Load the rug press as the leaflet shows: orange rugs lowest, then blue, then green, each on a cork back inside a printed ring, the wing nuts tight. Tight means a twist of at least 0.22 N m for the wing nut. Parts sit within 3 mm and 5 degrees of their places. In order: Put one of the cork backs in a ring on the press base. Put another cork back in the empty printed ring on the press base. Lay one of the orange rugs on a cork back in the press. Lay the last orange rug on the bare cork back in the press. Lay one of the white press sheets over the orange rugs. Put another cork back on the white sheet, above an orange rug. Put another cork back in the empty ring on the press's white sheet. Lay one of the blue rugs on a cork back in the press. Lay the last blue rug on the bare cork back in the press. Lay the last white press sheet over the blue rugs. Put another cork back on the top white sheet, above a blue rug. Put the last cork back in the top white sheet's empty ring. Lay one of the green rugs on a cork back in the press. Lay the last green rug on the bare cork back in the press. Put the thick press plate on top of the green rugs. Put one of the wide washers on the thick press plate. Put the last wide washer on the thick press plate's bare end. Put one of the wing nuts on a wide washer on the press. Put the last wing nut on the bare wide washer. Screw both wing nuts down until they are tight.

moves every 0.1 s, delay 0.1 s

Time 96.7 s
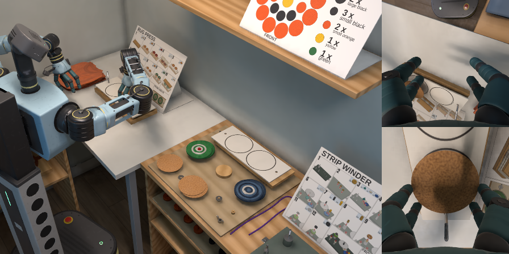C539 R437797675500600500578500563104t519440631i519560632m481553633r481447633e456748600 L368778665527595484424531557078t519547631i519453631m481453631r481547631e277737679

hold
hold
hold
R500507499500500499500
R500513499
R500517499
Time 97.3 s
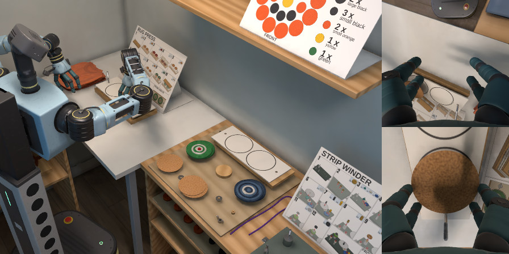C539 R438798675500600500578500563104t519440631i519560632m481553633r481447633e456749600 L368778665527595484424531557078t519547631i519453631m481453631r481547631e277737679

R500516498t500504501i500496501
R500511498t500501500i500499500
Rt500499500i500501500m500501500r500499500
Rt500496500i500503500m500504500r500496500
Rt500495500m500506500r500494500
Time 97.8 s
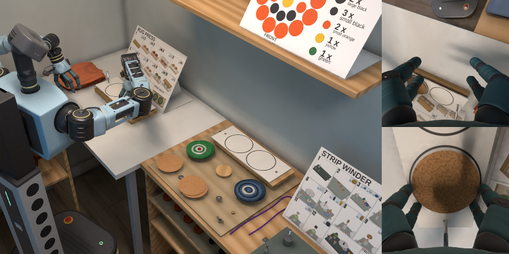C539 R438803675500600500578500563107t519439631i519562631m481553633r481447633e456751600 L368778665527595484424531557078t519547631i519453631m481453631r481547631e277737679

Rt500496500
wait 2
Rm500501500
R501498499m500501501r500499501
R501497499
R500497499r500499501
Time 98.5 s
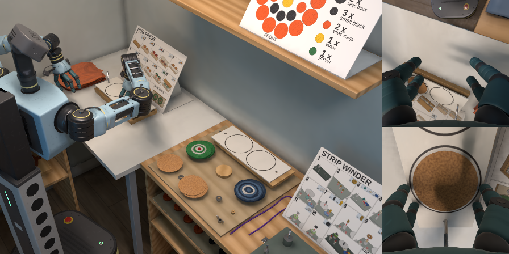C539 R438803675500600500578500563112t519434631i519564631m481559633r481441634e456751600 L368778665527595484424531557078t519547631i519453631m481453631r481547631e277737679

hold
R500498498m500499500r500501500
Ri500501500m500502499r500498499
Rm500504498r500496498
R500497499i500502500m500506498r500495498
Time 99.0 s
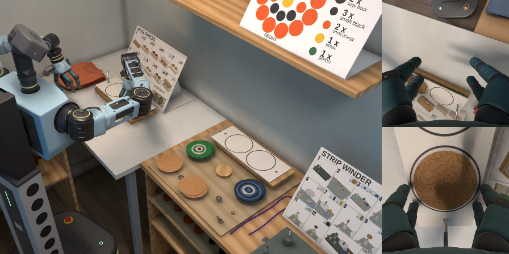C539 R438802675500600500578500563112t519434631i519564631m481560634r481440634e456751600 L368778665527595484424531557078t519547631i519453631m481453631r481547631e277737679

R500487499m500505498r500495498
R501473497
R505456489
R511446477
R522456457e529482469
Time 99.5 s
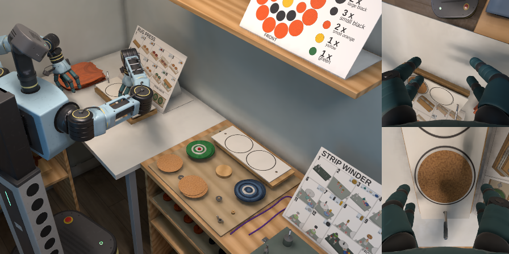C539 R439792673500600500578499563112t519434631i519566631m481565631r481435632e459746598 L368778665527595484424531557078t519547631i519453631m481453631r481547631e277737679

R532473440
R538489429
R540496425
R539499424
R539500424
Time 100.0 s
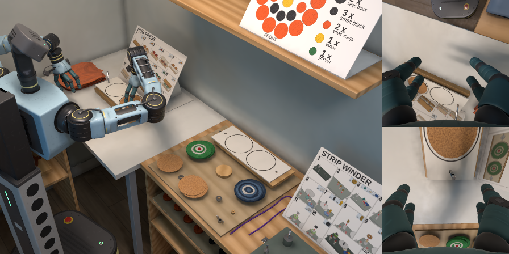C539 R453782647501600502578498563112t519434631i519566631m481565631r481435632e474745571 L368778665527595484424531557078t519547631i519453631m481453631r481547631e277737679

R538500424
R539500424
R539500424
R539500425
R539500425
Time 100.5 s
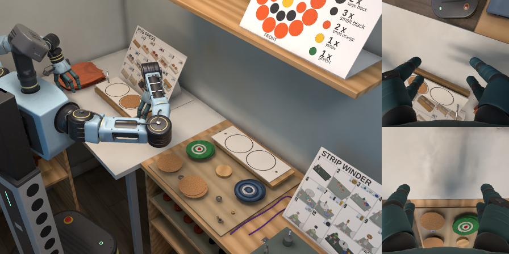C539 R470782615501600502578498563112t519434631i519566631m481565631r481435632e476745537 L368778665527595484424531557078t519547631i519453631m481453631r481547631e277737679

R539499425
R538499424
R538499425
R538500424e465491450
R539500425
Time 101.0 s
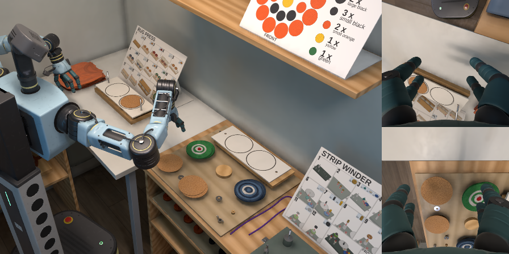C539 R487782583500600501578499563112t519434631i519566631m481565631r481435632e463739508 L368778665527595484424531557078t519547631i519453631m481453631r481547631e277737679

R539501425
R537505427
R532521436
R525537449
R515544469
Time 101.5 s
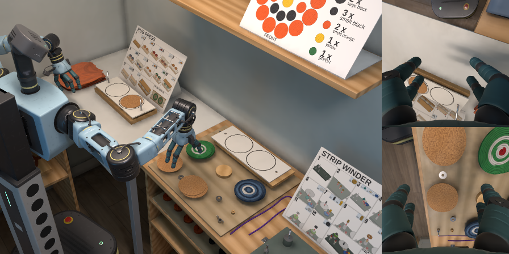C539 R502786553500600501578499563112t519434631i519566631m481565631r481434632e450737496 L368777665527595484424531557078t519547631i519453631m481453631r481547631e277737679

R507540484
R501526494
hold
hold
hold
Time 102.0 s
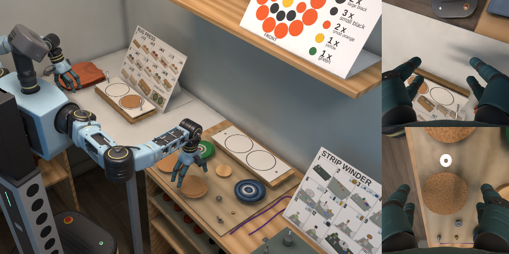C539 R505799547500600500578500563112t519434631i519566631m481565631r481434632e449736496 L368778665527595484424531557078t519547631i519453631m481453631r481547631e278737679

hold
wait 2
R498500501
hold
R498499501
hold
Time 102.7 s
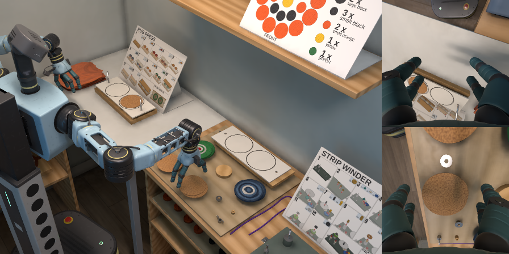C539 R505799548500600500578500563112t519434631i519566631m481565631r481434632e449736496 L368778665527595485424531557078t519547631i519453631m481453631r481547631e278737679

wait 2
R499510499e502505501
R498520499500501501500
R499526499
R499524499
R499516500
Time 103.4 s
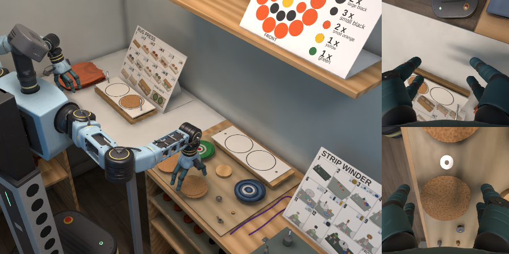C539 R505806548499600500579501562112t519434631i519566631m481565631r481434632e450738496 L368778665527595485424531557078t519547631i519453631m481453631r481547631e278736679

hold
hold
Rt500505500i500495500m500496500r500504500
hold
Rt500505500m500496500
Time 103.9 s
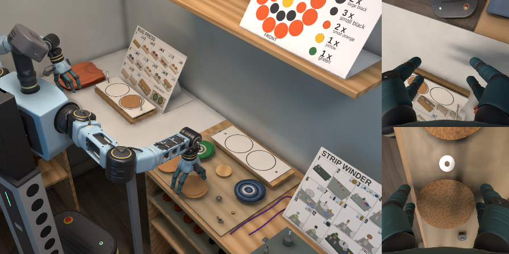C539 R505809548499600500579500562108t519438631i519563632m481563632r481437632e450738496 L368778665527595485424531557078t519547631i519453631m481453631r481547631e278736679

Rt500503500i500496500m500496500r500503500
Ri500498501m500498501
Rt500504501i500494502m500494502r500506502
Rm500494502r500506502
Rt500504501i500494501m500493502r500507502
R498498500m500493501
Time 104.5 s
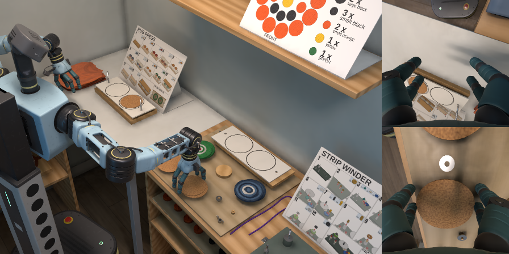C539 R505809548499600500579500562097t519444632i519556633m481560632r481439632e450738496 L368778665527595484424531557078t519547631i519453631m481453631r481547631e278736679

R498491500
R499483500
R499477500
R500476500t500496499i500506498m500499499r500501499
R500483499
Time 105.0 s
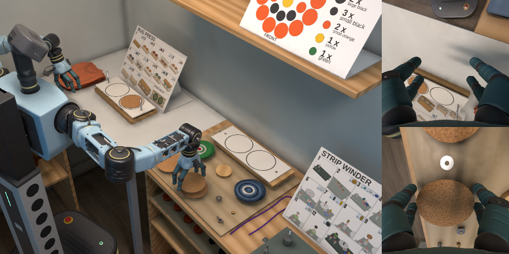C539 R505802548500600500578500562093t519445632i519554633m481560631r481439632e449737496 L368778665527595485424531557078t519547631i519453631m481453631r481547631e278736679

Rr500502499
R499497499m500498500r500503499
Rr500504500
Rm500497501
Rr500504501
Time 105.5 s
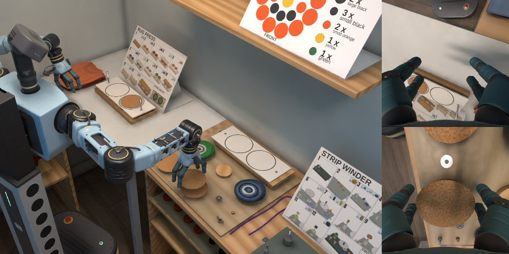C539 R505800548500600500579500562101t519442631i519559631m481561630r481440630e449737496 L368778665527595484424531557078t519547631i519453631m481453631r481547631e278736679

R499497500m500496501 L500500501
R499487500 L506500509
R499474502m500495502 L513500520
R496461510r500505502 L522499533
R493454520m500495502 L528499541
R488461535499504500500 L528500539
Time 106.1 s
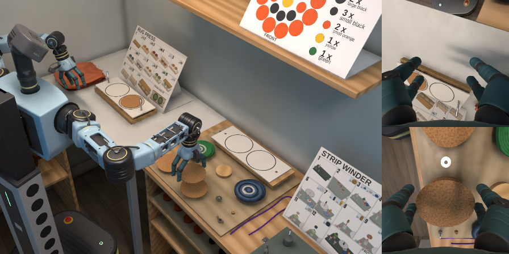C539 R504789550500600500579500562101t519441631i519559631m481560631r481440630e450737496 L375777674527595484424531557078t519547631i519453631m481453631r481547631e284736683

R484475548500508500500m500494502 L523500532
R481488558500510500500r500506502 L513500519
R479495562500510500500m500494501
R479497563500509500500m500494501 L500500502
R478499562500509500500
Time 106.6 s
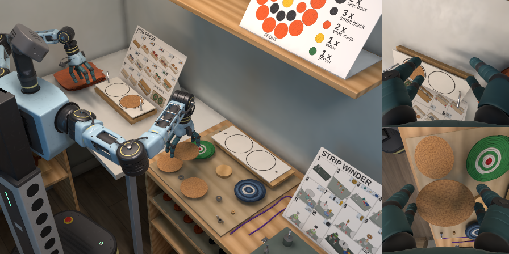C539 R497782574500600499586501551101t519441631i519559631m481560631r481440631e462739508 L381778683527595484424531557078t519547631i519453631m481453631r481547631e291736685

R479499563501509500500m500494501r500507502
R479500563501509500500
R479499563501509500500
R479499562501509500500m500493502e521508554
R479499562501509500500e517506556
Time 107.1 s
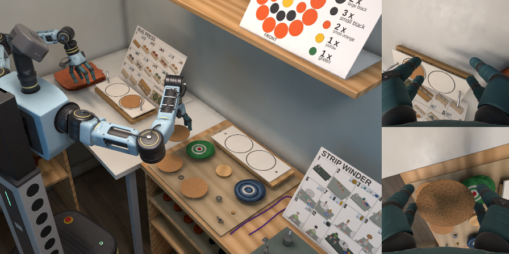C539 R488782602499600499592501539101t519441631i519559631m481560631r481440631e474744529 L381778683527595485424531557078t519547631i519453631m481453631r481547631e291736685

R479499562501509499500r500508502e513502560
R479499562501509499500
R479498563501509499500m500492502
R479498562501509500500r500508502
R479499563501509499500r500508501
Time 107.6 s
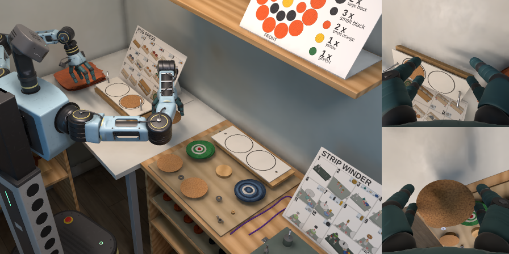C539 R480782626499600499596501527101t519441631i519559631m481560631r481440631e477745550 L381778683527595485424531557078t519547631i519453631m481453631r481547631e290736685

R480499562501509499500
R480499562501508499500m500491502
R480499562501508499500
R480499560501508499500
R483500551501508499500r500509502
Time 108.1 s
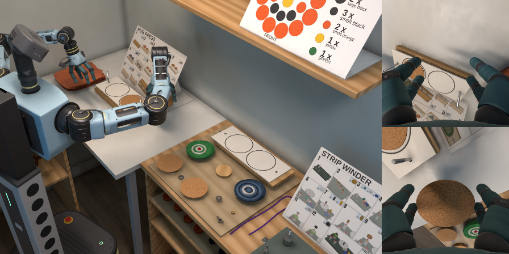C539 R472782654499600498599501514101t519441631i519559631m481560631r481440631e472744577 L381778683527595485424531557078t519547631i519453631m481453631r481547631e290736685

R487499539502506499500m500490502
R493499522
R497499509502501499500
hold
Rm500490501
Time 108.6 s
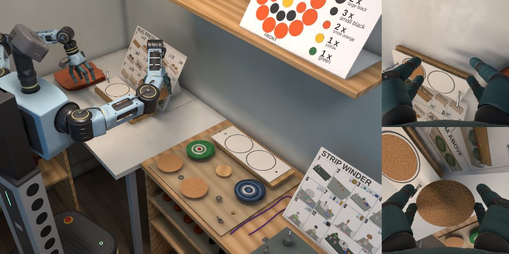C539 R467781667500600499600500507101t519441631i519559631m481560631r481440631e463742592 L381778683527595484424531557078t519547631i519453631m481453631r481547631e290736685

L500499499
Rr500510502 Le501496500
Rm500490502
R501500498
hold
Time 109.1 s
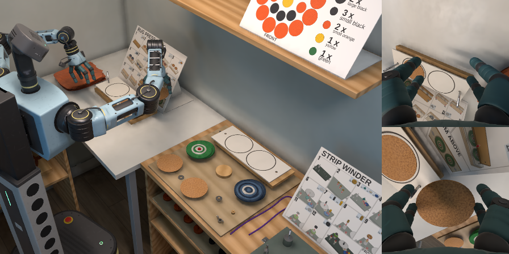C539 R468782667500600500600500507101t519441631i519559631m481560630r481440631e464742592 L381778683527595484424531557078t519547631i519453631m481453631r481547631e290735685

Rm500489503
hold
Rr500511503
hold
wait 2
B500499502
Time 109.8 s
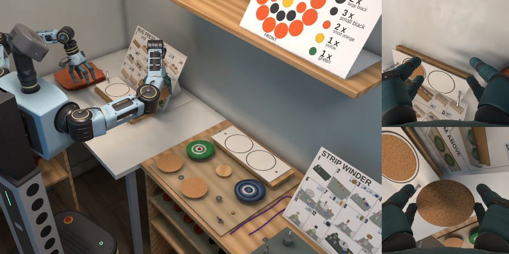C539 R468782667500600500600500507101t519441631i519559631m481560631r481440631e464742592 L381778683527595484424531557078t519547631i519453631m481453631r481547631e290735685

Rr500512502 B499499505
Rm500488503 B499498508
R500499498 B499497510
B498497512
B498497514
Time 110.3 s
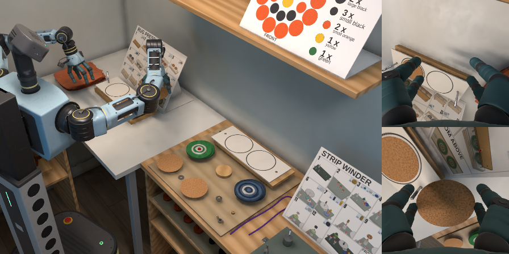C539 R466782669500600500600500510101t519441631i519559631m481560631r481441631e464742594 L379778683528595485422531555078t519547631i519453631m481453631r481547631e287735682

B498496515
B498495516
Rm500487502 B497495517
Rr500512502 B497495518
B498496517
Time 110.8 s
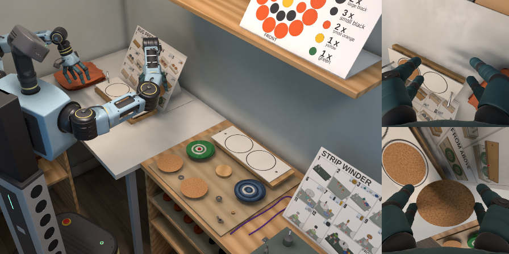C539 R462782673500600500599500515101t519441631i519559631m481560631r481440631e463742599 L373778682529595487419531550078t519547631i519453631m481453631r481547631e282735675

B498496516
B498496515
B498496515
Rr500513502 B498497513
B499497510
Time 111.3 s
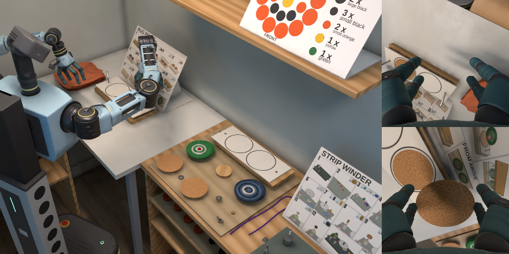C539 R456782677500600500598500521101t519441631i519559631m481559631r481440631e463742603 L368778681529595488417531545078t519547631i519453631m481453631r481547631e277735669

B499498508
Rm500487502 B499498506
hold
Rr500513503 B500500501
B500500502
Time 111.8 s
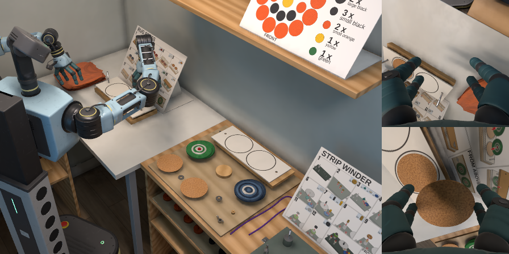C539 R455782679500600500597500523101t519441631i519559631m481559631r481440631e462742604 L366778680530595489416531544078t519547631i519453631m481453631r481547631e276735667

Rr500514503 B499499505
B499498508
B499497510
B498496512
B498496514
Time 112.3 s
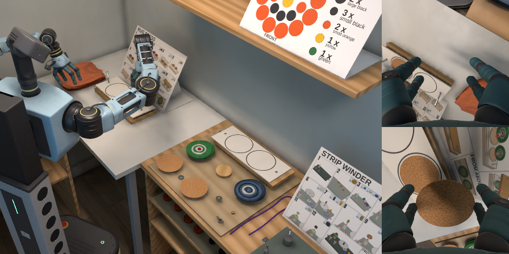C539 R452782680500600500597500526101t519441631i519559631m481559631r481440631e462742606 L364778680530595490415531541078t519547631i519453631m481453631r481547631e274735664

Rr500515503 B498496516
B498496516
B498496517
B498495517
Rm500486503 B497495517
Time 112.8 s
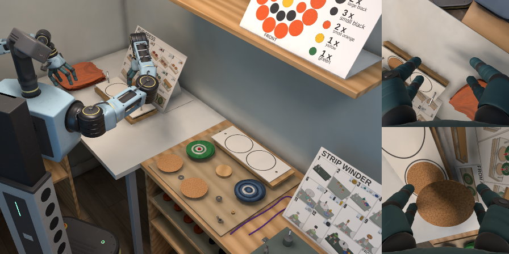C539 R447782684500600500595500531101t519441631i519559631m481560631r481441631e461742610 L359778678530595491412531537078t519547631i519453631m481453631r481547631e270735659

B497496517
B498496516
B498496514
B498497512
B499498510
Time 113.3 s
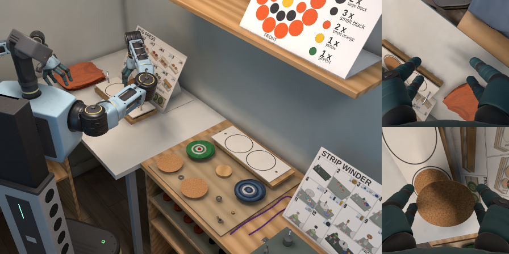C539 R441782687500600500593500537101t519441631i519559631m481560631r481441631e460742614 L353778676531595493410531531078t519547631i519453631m481453631r481547631e266735650

Rm500485503 B499498508
Rr500515502 B499498505
hold
B500500501
B500499503
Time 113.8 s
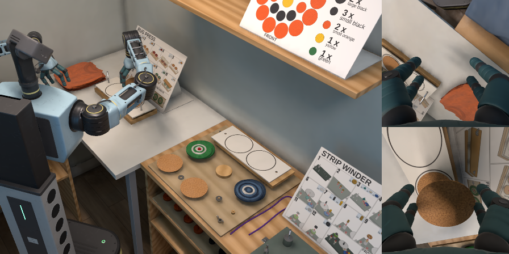C539 R439782688500600500592500539101t519441631i519559631m481560631r481441631e459742616 L352778675531595494410531529078t519547631i519453631m481453631r481547631e265735648

B500498506
Rm500484503 B499498508
B498498510
B498497513
B498496515
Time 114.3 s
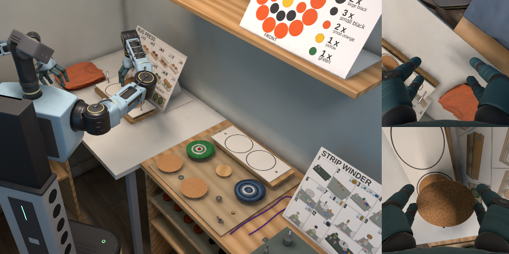C539 R437782689500600500591500541101t519441631i519559631m481560631r481441631e458742618 L349778674531595495409531527078t519547631i519453631m481453631r481547631e263735644

B498496516
Rm500483503 B498495516
B498495517
Rr500514503 B498495517
B497496517
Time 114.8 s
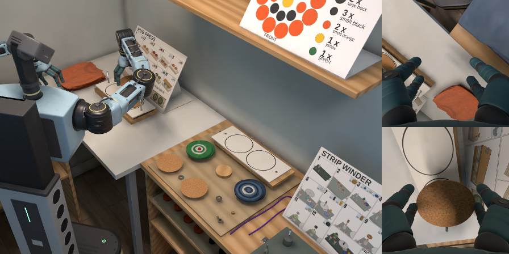C539 R431782692500600500588500547101t519441631i519559631m481560631r481441631e457742622 L345778672531595497407531521078t519547631i519453631m481453631r481547631e260735636

B497496516
Rr500515503 B498496515
Rm500484502 B499496513
Rr500516503 B499497511
B499498509
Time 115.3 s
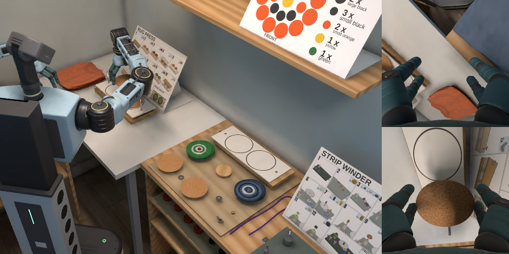C539 R425782694500600500586500551101t519441631i519559631m481559631r481440631e455742626 L340778669531595498406531516078t519547631i519453631m481453631r481547631e258735630

B499499507
B499499504
Rr500517503
B500499502
B499499505
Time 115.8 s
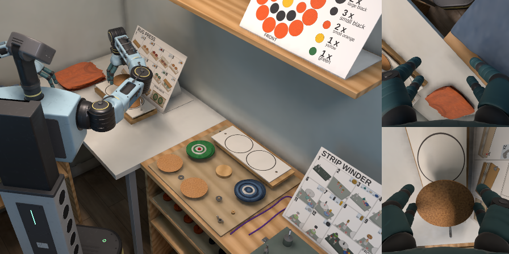C539 R423782695500600500585500553101t519441631i519559631m481559631r481440631e454742627 L339777668531595499406531515078t519547631i519453631m481453631r481547631e257735628

B499498508
B498497511
Rr500518503 B498496514
B498496515
B498496516
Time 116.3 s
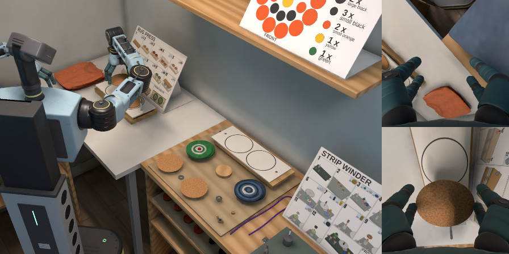C539 R419782696500600500583500556101t519441631i519559631m481559631r481440631e453742629 L336777666531595500406531511078t519547631i519453631m481453631r481547631e256735622

Rm500485503 B498496517
B498495517
B498496515
B498496514
B498497512
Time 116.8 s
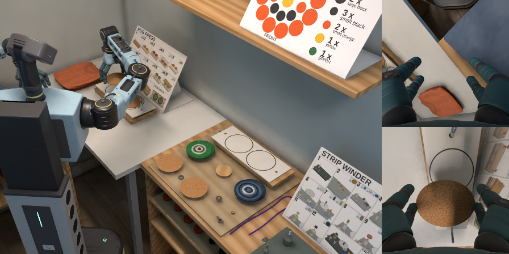C539 R413782698500600500579500561101t519441631i519559631m481560631r481441631e450742633 L331778663531595502405531505078t519547631i519453631m481453631r481547631e254735614

B499497509
B499499506
Rr500518503
Rr500518503
Rr500518502
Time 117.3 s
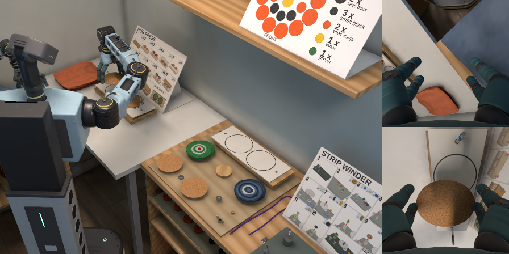C539 R410782698500600500578500563101t519441631i519559631m481560631r481441631e449742634 L329778662531595503405531503078t519547631i519453631m481453631r481547631e254735611

hold
Rm500483503
Rr500517502
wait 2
R502502509m500482503
R503506520
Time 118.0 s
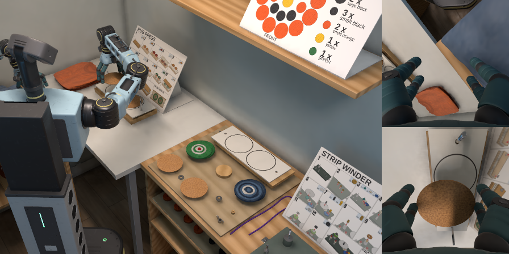C539 R410782699500600500578500563101t519441631i519559631m481560631r481442631e449742634 L330778662531595503405531503078t519547631i519453631m481453631r481547631e254735611

R503520526m500481503r500516503
R503534524501501500500m500481503
R502539515m500481502
R502534507
R501521501
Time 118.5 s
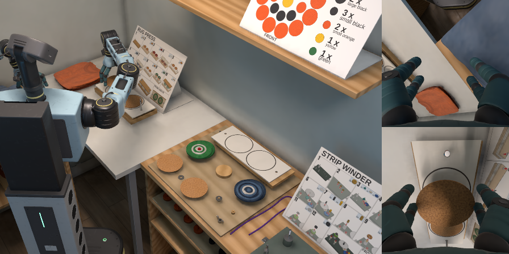C539 R411794708500600499578501562101t519441631i519559631m481559631r481440631e439746637 L329778662531595503405531503078t519547631i519453631m481453631r481547631e254735611

R501510499
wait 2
R500500499
hold
Rm500483503r500518503
hold
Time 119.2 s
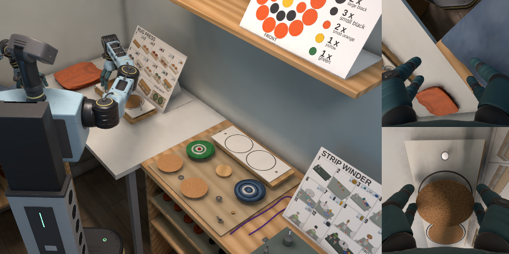C539 R411797708500600500578500562101t519441631i519559631m481559631r481440631e439747636 L329778662531595503405531503078t519547631i519453631m481453631r481547631e254735611

R501500498
R501505499r500519503
R501512499500499500500r500519502
R500516499
R500515499t500494500i500506500m500489505r500512505
R500510499t500493500i500507500m500491505r500510505
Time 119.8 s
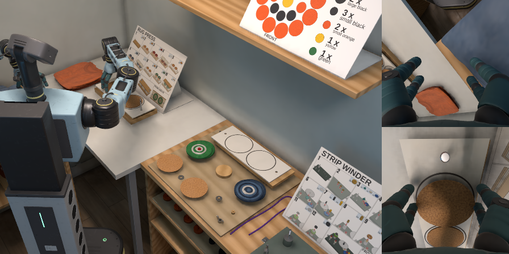C539 R411802708500600500578500563104t519440631i519560631m481560631r481441631e439749636 L329778662531595503405531503078t519547631i519453631m481453631r481547631e254735611

Rt500494500m500492505r500508505
Rm500493504r500507504
R501499498m500494503r500506503
R501498498m500495502r500505502
R501497499m500496501r500504501
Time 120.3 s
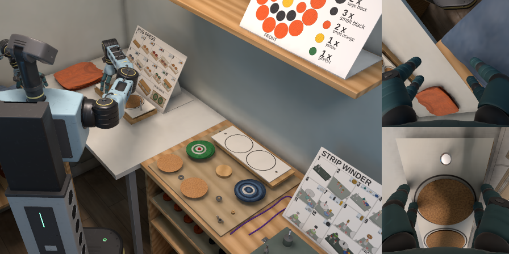C539 R411803708500600500578500563112t519434631i519566631m481561634r481440634e439750636 L329778662531595503405531503078t519547631i519453631m481453631r481547631e254735611

R501497499m500497501r500502501
Rm500498500r500501500
Rm500499500r500500499
Rm500500499r500500499
Rm500501499r500499499
